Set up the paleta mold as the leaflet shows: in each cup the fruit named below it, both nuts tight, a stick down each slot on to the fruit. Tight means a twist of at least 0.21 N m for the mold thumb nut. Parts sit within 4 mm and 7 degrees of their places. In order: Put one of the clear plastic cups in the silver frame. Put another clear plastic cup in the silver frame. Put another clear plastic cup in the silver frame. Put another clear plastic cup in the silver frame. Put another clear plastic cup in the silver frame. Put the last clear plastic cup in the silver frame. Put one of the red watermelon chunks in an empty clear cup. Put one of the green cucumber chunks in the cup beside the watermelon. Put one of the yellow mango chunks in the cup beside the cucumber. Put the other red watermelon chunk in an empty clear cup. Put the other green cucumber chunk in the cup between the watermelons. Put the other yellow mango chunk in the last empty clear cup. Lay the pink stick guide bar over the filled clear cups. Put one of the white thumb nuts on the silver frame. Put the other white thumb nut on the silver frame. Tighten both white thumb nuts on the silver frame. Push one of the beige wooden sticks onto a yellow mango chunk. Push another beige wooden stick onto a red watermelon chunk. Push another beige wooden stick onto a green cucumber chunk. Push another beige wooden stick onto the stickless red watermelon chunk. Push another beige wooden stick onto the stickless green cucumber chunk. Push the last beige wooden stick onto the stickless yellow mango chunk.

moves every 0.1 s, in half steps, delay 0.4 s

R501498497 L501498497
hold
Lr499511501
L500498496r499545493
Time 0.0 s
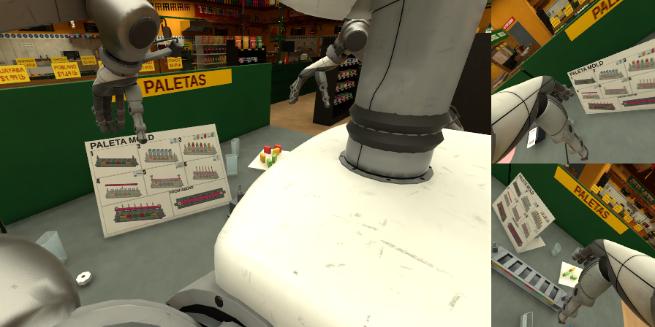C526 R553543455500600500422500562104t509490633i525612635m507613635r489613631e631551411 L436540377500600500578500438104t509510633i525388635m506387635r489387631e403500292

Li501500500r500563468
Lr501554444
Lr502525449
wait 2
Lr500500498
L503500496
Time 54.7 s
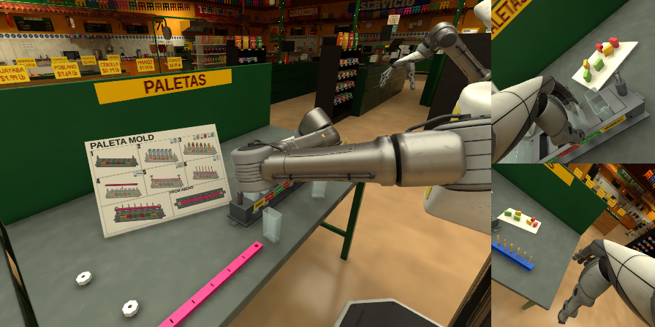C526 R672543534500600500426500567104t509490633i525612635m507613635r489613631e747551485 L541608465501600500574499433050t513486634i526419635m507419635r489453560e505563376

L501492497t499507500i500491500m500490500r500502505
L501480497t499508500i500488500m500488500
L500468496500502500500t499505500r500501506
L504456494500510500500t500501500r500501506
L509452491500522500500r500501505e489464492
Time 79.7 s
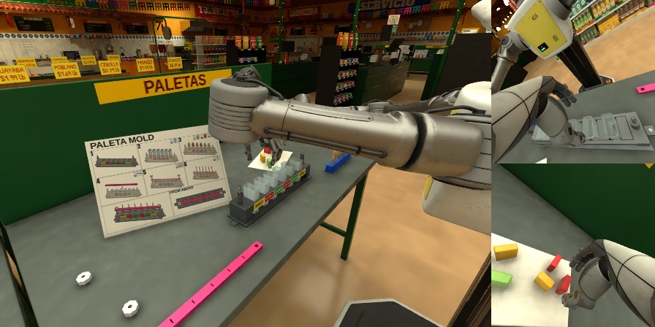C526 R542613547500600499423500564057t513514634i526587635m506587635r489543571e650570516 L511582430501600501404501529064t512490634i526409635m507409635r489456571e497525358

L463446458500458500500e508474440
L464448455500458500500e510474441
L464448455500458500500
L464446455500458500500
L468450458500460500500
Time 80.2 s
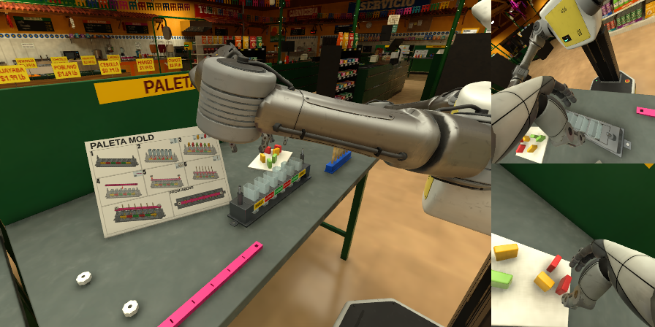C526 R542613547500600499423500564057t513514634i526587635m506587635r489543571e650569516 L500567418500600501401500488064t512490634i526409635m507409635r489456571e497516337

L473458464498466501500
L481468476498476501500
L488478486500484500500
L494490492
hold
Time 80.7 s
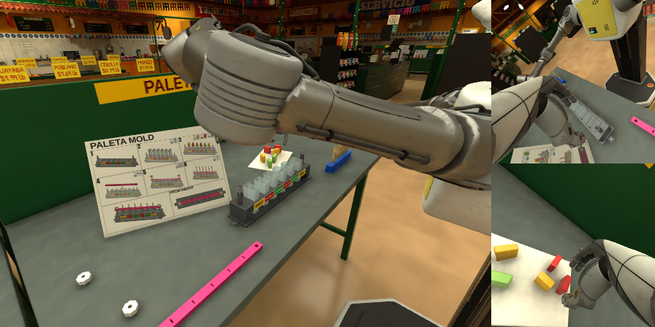C526 R542613547500600499423500564057t513514634i526587635m506587635r489543571e650570516 L490554407500600500413500451064t512490634i526409635m507409635r489456571e500510320

hold
R502498499
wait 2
R503498501 L504498500
L505498502
R503498501
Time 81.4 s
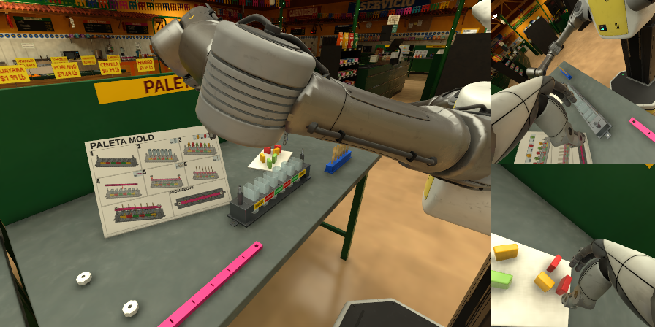C526 R542613547500600499423500564057t513514634i526587635m506587635r489543571e650570516 L487550404500600500418500443064t512490634i526409635m507409635r489456571e502508315

hold
hold
R504506498502502499500t500502500i500499500m500499500
R505512497t501506500i500495500m500495500
R505518497500502500500
R504520498i500495500m500495500
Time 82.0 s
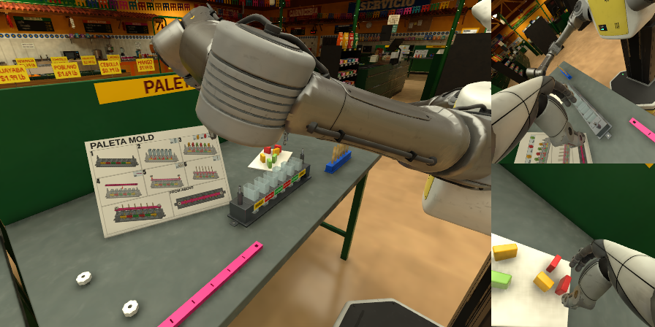C526 R542613547500600499423500564057t513514634i526587635m506587635r489543571e650570516 L487550404500600500418500443064t512490634i526409635m507409635r489456571e502508315

R502518499t501504500i500495500m500495500 L504498500
R502512499i500495500m500495500
R502506499t501503500i500495500m500495500
Rt500503500i500496500m500495500
Rt501503500i500496500m500495500
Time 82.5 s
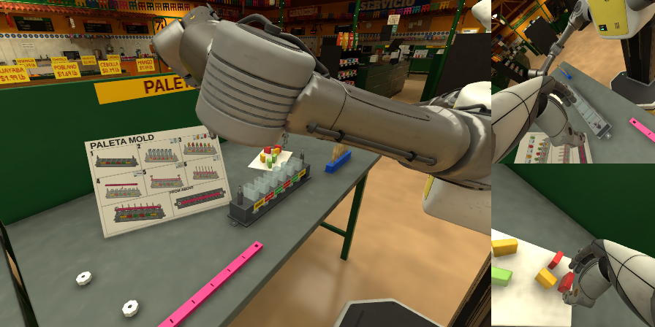C526 R543617547500600500424500565046t514520634i526582635m506582635r489543571e650572515 L487550404500600500418500443064t512490634i526409635m507409635r489456571e502508315

Rt501503500i500495500m500495500
Rt500499500m501500500 L502498499
R502494499t500503500i500499500m500499499
R502482499t501507499m500498499r500500497
R503464496t501508499m500497499
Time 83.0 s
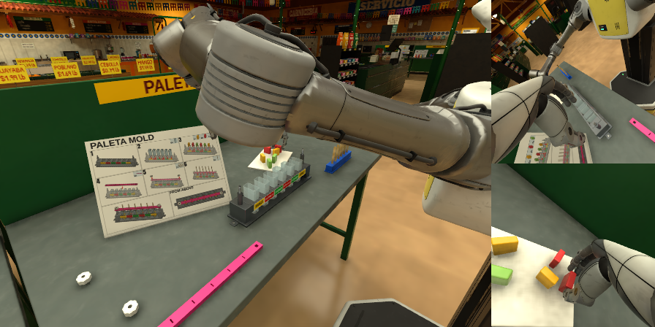C526 R542619547500600500424500565036t514523634i526575635m506575636r489543571e650573514 L488550404500600500418500443064t512490634i526409635m507409635r489456571e502508315

R501440488t501507499i499497499m500496499r500500497
R500424473t500506499r500500497
R496422448t500506499r500500497
R492434423t500506499r500500497e484474504
R490454404e479484499
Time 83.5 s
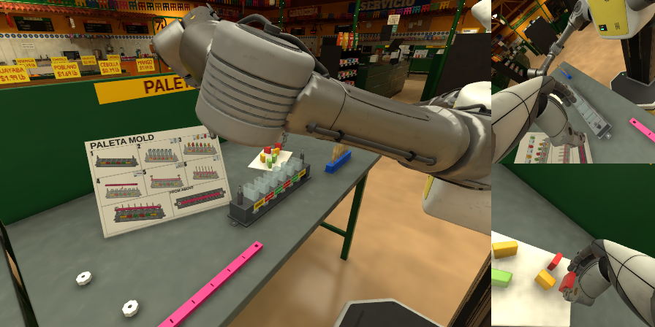C526 R542614547500600500424500565035t514524634i526575636m507574635r489543569e650571515 L487550404500600500418500443064t512490634i526409635m507409635r489456571e502508315

R490470395t500506499r500501498
R490480391
R489482389499502498500
R490484386
R489484389
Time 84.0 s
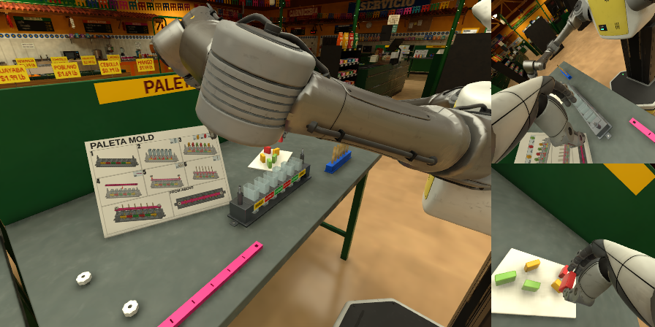C526 R540597528500600501424499565034t514524634i525574635m507574635r489543565e648564517 L487550404500600500418500443064t512490634i526409635m507409635r489456571e502508315

R489484389e444502479
R489482389e438500475
R489482389e434498471
R490484391
R490484391500502500500e432484467
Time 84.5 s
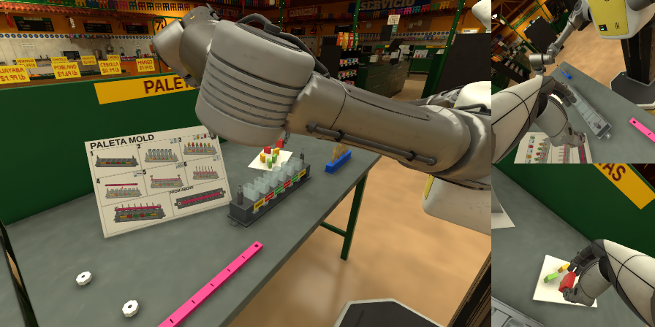C526 R537593498500600501425500566034t514524634i525574635m507574635r489544564e638567513 L487550404500600500418500443064t512490634i526409635m507409635r489456571e502508315

R490488391e435456474
R491500403e445442481
R495514424e458450483
R499522453t500506499r500501500e476478488
R502522481t500506499
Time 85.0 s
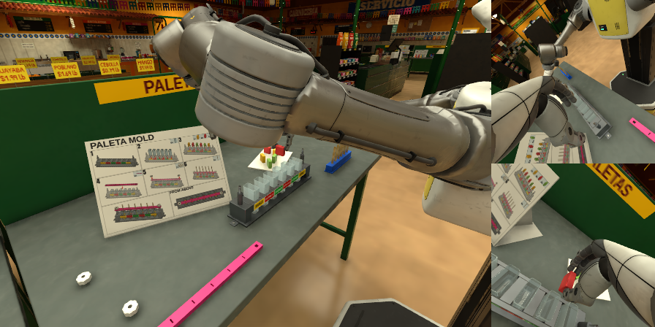C526 R533589468500600501426499567034t514524634i525574635m507574635r489544564e621565505 L487550404500600500418500443064t512490634i526409635m507409635r489456571e502508315

R502516495t500506499
Rt500506499
Rt500506499
Rt500506499
Rt500506499
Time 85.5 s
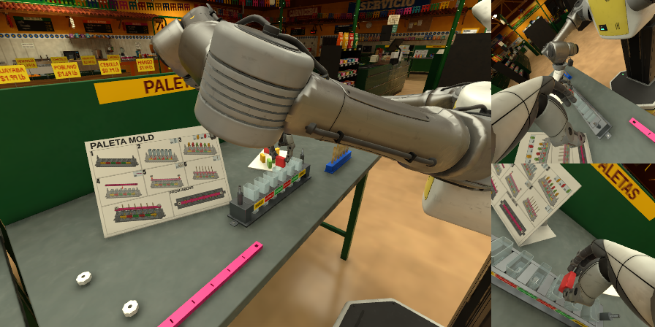C526 R531593454500600501426500567034t514523634i525574635m507574635r489545564e611556501 L487550404500600500418500443064t512490634i526409635m507409635r489456571e502508315

R503500501t500506499
R501504502t499506499
R503504501t499506499
R503504501t499506499
R503506501t499506499
R503510501t499506499
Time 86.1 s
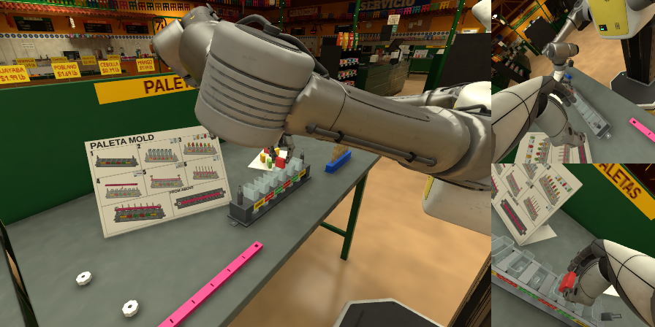C526 R531594454500600501426500567034t514523634i525574635m507574635r489545564e611557501 L487550404500600500418500443064t512490634i526409635m507409635r489456571e502508315

R503514501498500501500t499506499
R503518501t499506499
R504518500498500501500t499506499
R504516500t499506499
R503510501t499506499
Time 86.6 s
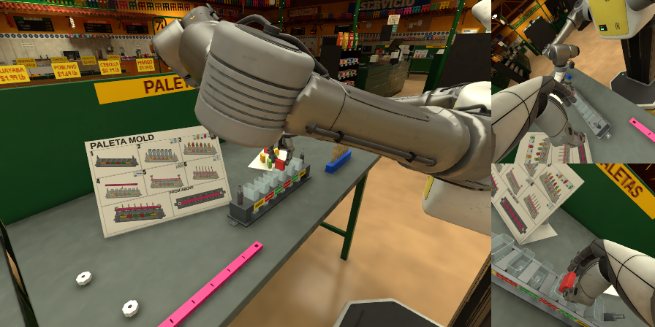C526 R531596454500600501426500567035t514523634i525574635m507574635r489545564e611559501 L487550404500600500418500443064t512490634i526409635m507409635r489456571e502508315

R503502501t499506499
Rt499506499
Rt499506499
Rt499505500i500498500m500497500
Rt500502500i500499500m500499500
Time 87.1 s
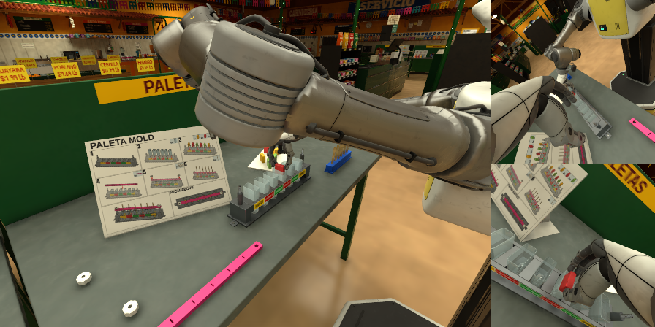C526 R531601454500600499426500567035t514523634i525574635m507574635r489545564e613562501 L487550404500600500418500443064t512490634i526409635m507409635r489456571e502508315

R503496501t500500499i500501500m500501500
Rt500499500
R502496499t500499500i500501500m500501500
Rt500499500i500501500m500501500
Rt500497500i500503500m500503500
R504496500t499496500i500507500m500507500r500499503
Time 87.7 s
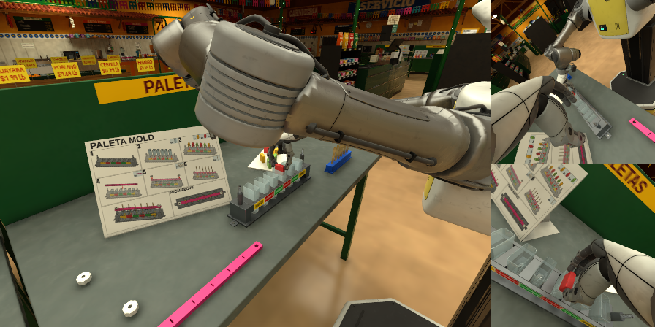C526 R531601454500600499426500567036t514523634i525574636m507574636r489545564e613562501 L487550404500600500418500443064t512490634i526409635m507409635r489456571e502508315

R504494503t500497500r500499505
R503486510t500499500r500499505
R504478521500498500500r500499504
R506482546500494500500r500499503
R506490573500490500500
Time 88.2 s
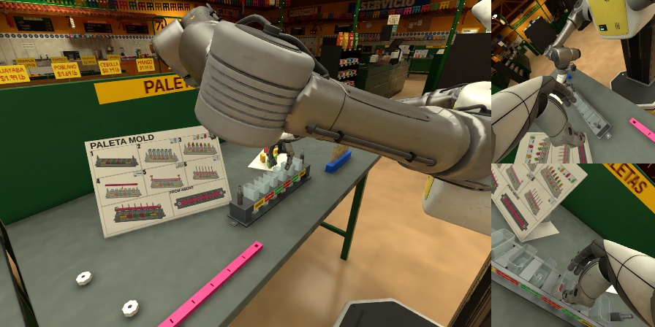C526 R531600454500600499426500567043t513520634i525578635m507578636r489545564e612562501 L487550404500600500418500443064t512490634i526409635m507409635r489456571e502508315

R508498595500486500500r500500501e565482543
R508504604500484500500
R510506607499486503500
R509506610499486503500
R508506608501484502500
